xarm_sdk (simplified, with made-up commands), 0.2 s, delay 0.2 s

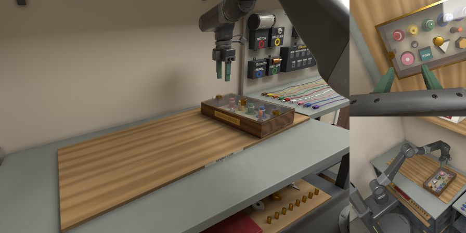R 741 -215 187, 0 1 -100, -99 13 0, 57. Base. Camera 27 353 381, 85 -37 -38, -44 -90 -9
arm.set_servo_cartesian([740.9, -214.6, 186.6, -179.8, 0.4, -97.6])
arm.set_gripper_position(441)
base.move(0.0, 0.0, 0.0)

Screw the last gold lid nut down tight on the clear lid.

arm.set_servo_cartesian([698.0, -200.5, 201.1, -180.0, 0.4, -97.6])
arm.set_gripper_position(464)
